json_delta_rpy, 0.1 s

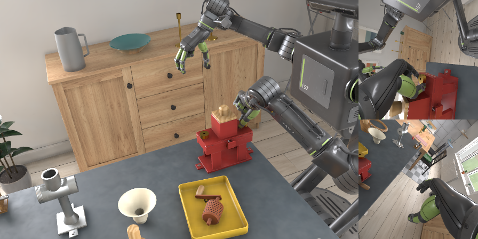R 470 -204 224, 0 -1 -100, 100 1 0, 73, tips 15 3 124, 24 91 125, 6 91 125, -10 40 66, -21 40 59. L 422 54 132, 37 -31 -88, 65 76 0, 7, tips 20 -32 123, 15 -63 125, 7 -45 63, -10 -43 56, -22 -42 51. Base. Camera 870 861 779, -24 -79 -56, -93 35 -8

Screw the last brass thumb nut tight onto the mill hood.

{"left": {"position": {"x": -0.6, "y": 0.5, "z": 0.5}, "rotation": {"roll": 0.3, "pitch": -0.2, "yaw": -0.1}, "grip": 0.08, "thumb": {"thumb_x": 0.6, "thumb_y": 4.9, "thumb_z": 1.1}, "index": {"index_x": -0.5, "index_y": -5.3, "index_z": 1.1}}}
